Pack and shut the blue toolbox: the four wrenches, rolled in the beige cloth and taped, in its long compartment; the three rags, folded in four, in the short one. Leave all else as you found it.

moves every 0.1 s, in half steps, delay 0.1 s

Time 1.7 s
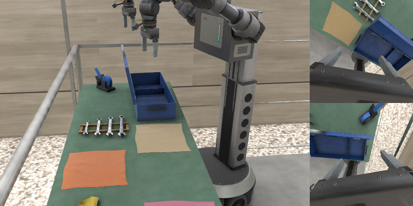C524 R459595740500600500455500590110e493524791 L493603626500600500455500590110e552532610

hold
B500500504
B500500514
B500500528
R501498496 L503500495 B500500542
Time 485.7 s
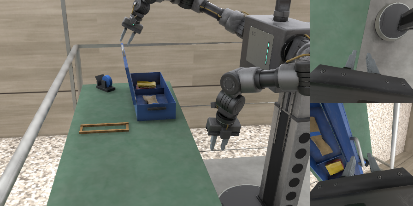C524 R455604685455589495412454487036e544546709 L557659498491598520599507508030e607569448

R485534500
R487532499
R491526498
R493520498
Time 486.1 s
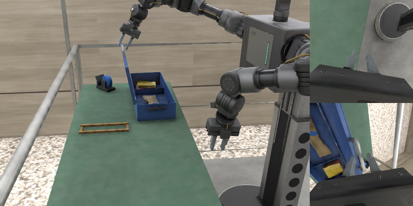C524 R453612685455589495412455487036e542550708 L557659498491598520599507508030e607569448

R496510499
hold
hold
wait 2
R500500500500500500497
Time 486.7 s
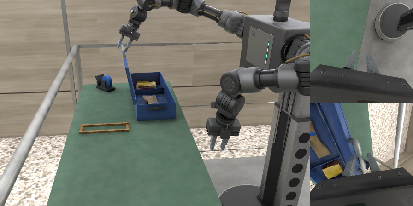C524 R452614684455589495412454487036e541551707 L557659498491598520599507508030e607569448

hold
R500500500500500500497
hold
R500500500500500500497
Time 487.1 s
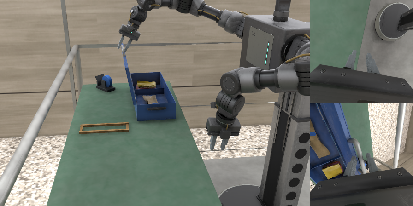C524 R452614684455589495412454487031e541551707 L557659498491598520599507508030e607569448

hold
R502500499500500500497
hold
R500498500500500500497
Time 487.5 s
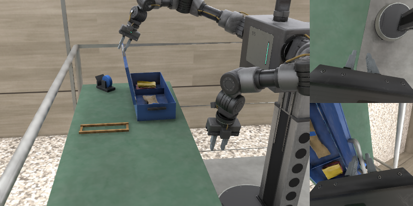C524 R452614684455589495412455487024e541551707 L557659498491598520599507508030e607569448

hold
R500500500500500500497
hold
R501500502500500500497
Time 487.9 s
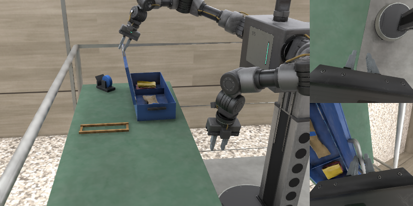C524 R452614684455589495412455487018e541551707 L557659498491598520599507508030e607569448

hold
R500500500500500500497
hold
R500500500500500500497
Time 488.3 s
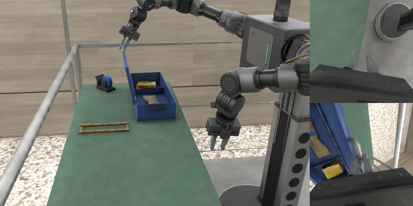C524 R452614685455589495412455487013e541551707 L557659498491598520599507508030e607569448

hold
R500498500
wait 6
R508496500501500502497
R517494502
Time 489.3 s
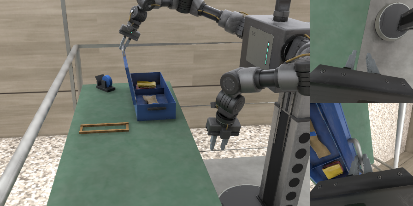C524 R452614685455589495412455487012e541551707 L557659498491598520599507508030e607569448

R526492503499498502500
R532492504499498504500
R536494505e526494536
R538496504501500504500e528494536
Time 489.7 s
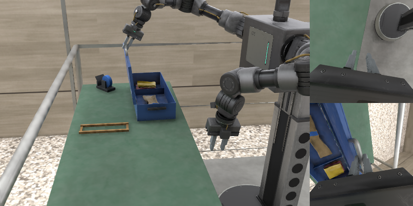C524 R457613685452588495413452488012e545551713 L557659498491598520599507508030e607569448

R543496505501500504500e531500539
R547498506501498504500e534504543
R549500506499498504500
R552504507499498504500
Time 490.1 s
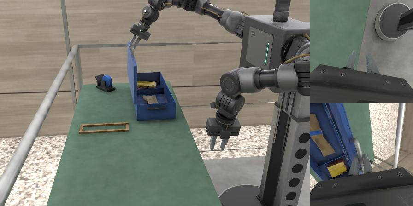C524 R466612687449586495415449488012e552551722 L557659498491598520599507508030e607569448

R552506507499498504500
R550508508501500504500
R547510506501500504500
R547514506501498504500
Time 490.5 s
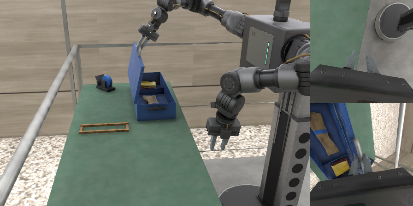C524 R477613688445583494417445488012e559554731 L557659498491598520599507508030e607569448

R549516506499498504500
R547518506500500506500
R545520507502500506500
R543522507501498504500e532518527
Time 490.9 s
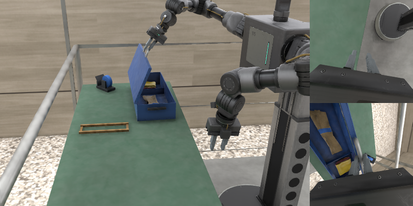C524 R487616690441580494420441489012e567559739 L557659498491598520599507508030e607569448

R543524505501498504500e531516525
R541526506499500504500
R541528506499500504500
R541530506501498504500
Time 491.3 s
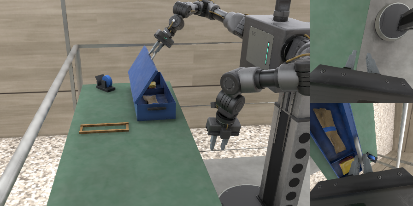C524 R497621691438578493423437489012e574563744 L557659498491598520599507508030e607569448

R539532506502498506500
R536532505500500506500
R533534506499500504500
R530532504499500504500
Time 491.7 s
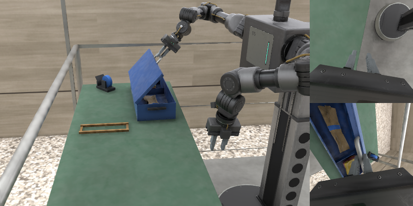C524 R505628692434575493426434489012e581570749 L557659498491598520599507508030e607569448

R524528504501500504500
R518522504501500504500
R511514501
hold
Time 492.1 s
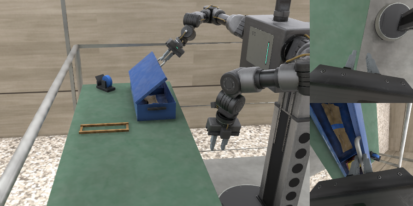C524 R510633693432573493428432489012e586575751 L557659498491598520599507508030e607569448

hold
hold
R504508501
R511518503501500502500
R518526504499500504500
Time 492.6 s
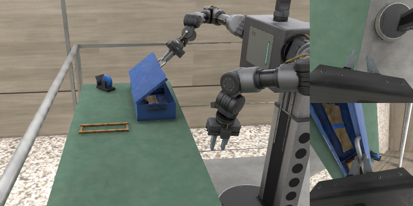C524 R511634693432573493428432489012e587575752 L557659498491598520599507508030e607569448

R519530503499500504500
R522536505499498504500
R519536503499498504500
R519538503499500504500
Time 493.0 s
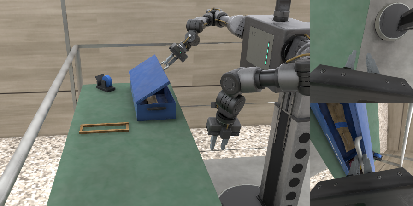C524 R515641694430571492430429489012e593580754 L557659498491598520599507508030e607569448

R517540502502500506500
R517542502502500506500
R515540502499500504500
R513540501499498504500
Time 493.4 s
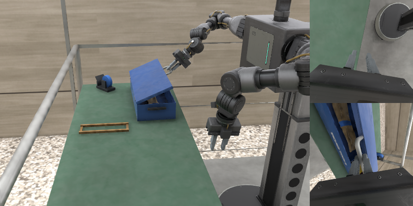C524 R519649694427568492433426489012e599584756 L557659498491598520599507508030e607569448

R511538501499498504500
R509534502499500504500
R508532500501500504500
R506532500501500504500
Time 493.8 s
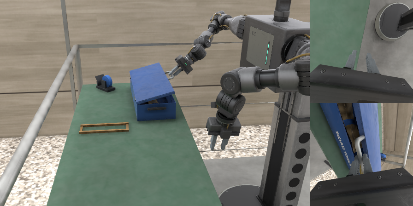C524 R522657695424565491436424490012e602586756 L557659498491598520599507508030e607569448

R504530501501500504500
R502524499501500504500
R502522499e480508493
R502522499501500502500
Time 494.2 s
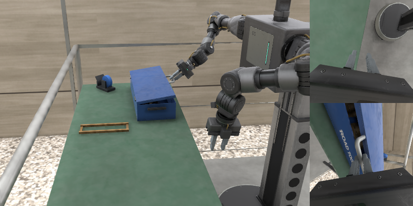C524 R523664695423563492438422490012e597586755 L557659498491598520599507508030e607569448

R502520499e488516495 Le499502498
R502516499501498502500
R502514499501500502500
R500510500501500502500
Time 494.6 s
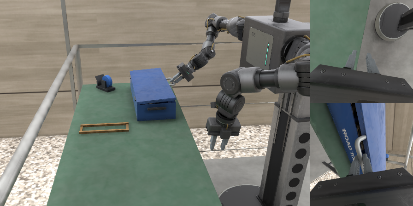C524 R524668695422562491439421490012e594589754 L557659498491598520599507508030e607569448

R500510500
R500508500e499508496
R500508500501500502500e499510498
hold
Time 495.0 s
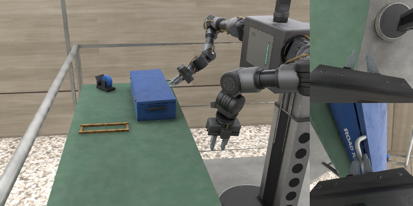C524 R524670695421561492440421490012e592591753 L557659498491598520599507508030e607569448

hold
hold
hold
R500500500
R500502500
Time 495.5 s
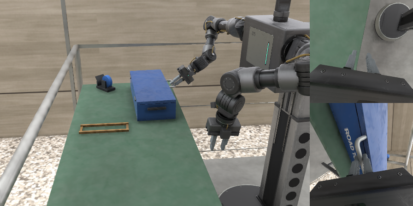C524 R524671695421560491440420490012e592592753 L557659498491598520599507508030e607569448

R500504500
hold
R500504500
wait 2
L500500500500500500508
R500504500501500498510 L500500500500500500515
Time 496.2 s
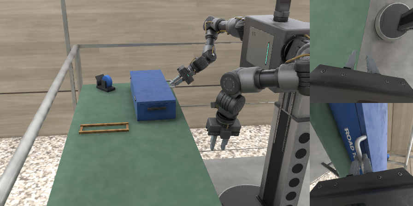C524 R524671695420560492441420490012e591592753 L557659498491598520599507508030e607569448

R502506499
R502506499501498498515 L498500501500500500514
R502504501
R505498503 L500500500500500500507
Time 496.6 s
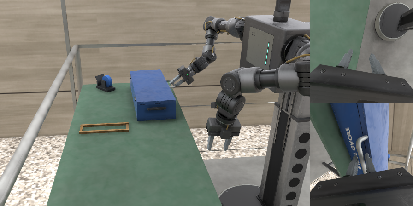C524 R524672695421561491440421490027e591592753 L557659498491598520599507508052e607569448

R513492501
R521486501 L502500499500500500507
R528480503
R530476504500500500504 L500500500500500500508
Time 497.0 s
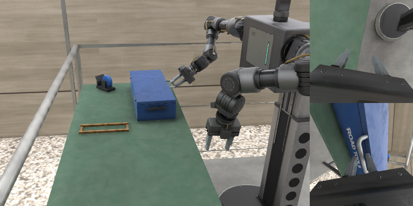C524 R527671695421561491440421489027e593591754 L557659498491598520599507508066e607569448

R528476503
R526476505500502500515 L500498500500500500507
R524474512501502498500
R522474521503502497519 L500500500500500500507
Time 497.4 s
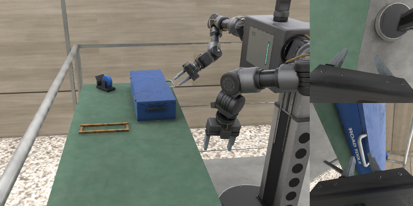C524 R533666696421561492440421490042e599588755 L557659498491598520599507508081e607569448

R520472528505502495500
R520472536504502493526 L500500500500500500508
R518472543506502492500
R516472545508502492525 L500500500500500500507
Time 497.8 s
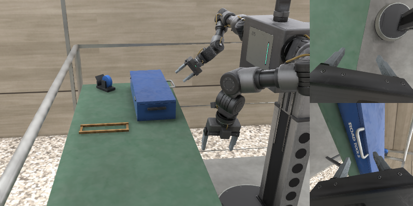C524 R537660702424564495436424488075e612580758 L557659498491598520599507508096e607569448

R514474546508502492500
R513476542506502492514 L500500500500500500507
R511482534504502493500
R509488525505502495500
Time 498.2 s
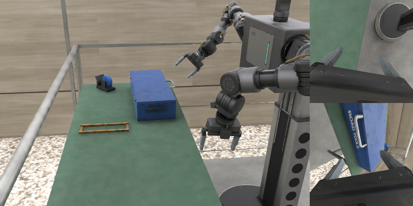C524 R540654712427569500432428485110e623570757 L557659498491598520599507508110e607569448

R504492514503502497500
hold
hold
hold
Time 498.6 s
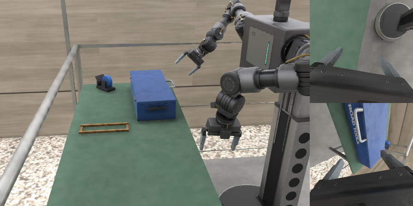C524 R542652715429571502430430485110e625566757 L557659498491598520599507508110e607569448

hold
hold
R500502500
hold
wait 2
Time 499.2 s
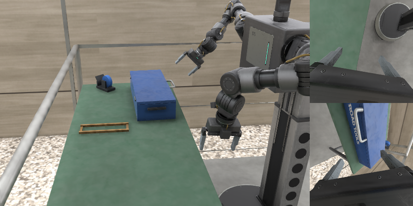C524 R542652715429571502430430485110e625567757 L557659498491598520599507508110e607569448

hold
hold
hold
hold
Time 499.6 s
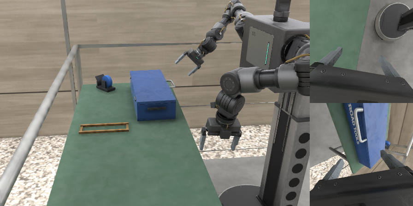C524 R542652715429571502430430485110e625567757 L557659498491598520599507508110e607569448

hold
hold
hold
hold
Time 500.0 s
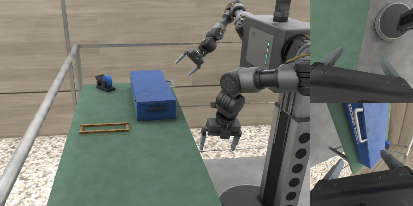C524 R542652715429571502430430485110e625567757 L557659498491598520599507508110e607569448

done
